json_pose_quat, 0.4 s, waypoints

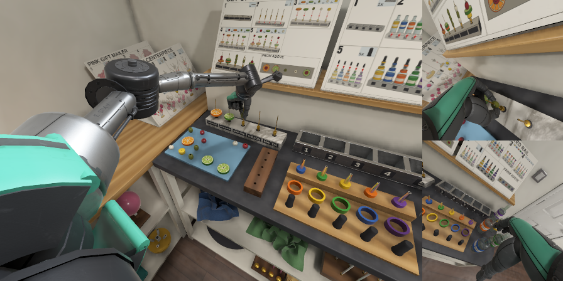R 441 -176 281, 0 0 -100, 100 0 0, 96, tips 15 -12 123, 21 106 124, 4 106 125, -13 107 122, -28 104 102. L 666 398 93, 6 -4 -100, -53 -85 0, 5, tips 15 -33 124, 15 -62 125, 6 -44 69, -10 -41 61, -21 -40 55. Base. Head 41 35. Camera 125 58 515, 53 53 -66, 65 -76 -9
{"right": {"position": [0.441, -0.176, 0.281], "rotation": [0.000, -0.708, -0.707, 0.000], "gripper": 0.096, "thumb": [0.015, -0.012, 0.123], "index": [0.021, 0.106, 0.124], "middle": [0.004, 0.106, 0.125], "ring": [-0.013, 0.107, 0.122], "little": [-0.028, 0.104, 0.102]}, "left": {"position": [0.666, 0.398, 0.093], "rotation": [0.011, 0.960, -0.278, 0.035], "gripper": 0.005, "thumb": [0.015, -0.033, 0.124], "index": [0.015, -0.062, 0.125], "middle": [0.006, -0.044, 0.069], "ring": [-0.010, -0.041, 0.061], "little": [-0.021, -0.040, 0.055]}, "base": [0.000, 0.000, 0.000], "head": [0.713, 0.617]}

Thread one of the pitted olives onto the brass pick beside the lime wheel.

{"right": {"position": [0.441, -0.177, 0.281]}, "left": {"position": [0.667, 0.398, 0.076], "rotation": [0.010, 0.960, -0.277, 0.036], "gripper": 0.007, "thumb": [0.015, -0.032, 0.124], "index": [0.015, -0.063, 0.125], "ring": [-0.010, -0.041, 0.062], "little": [-0.021, -0.040, 0.056]}}
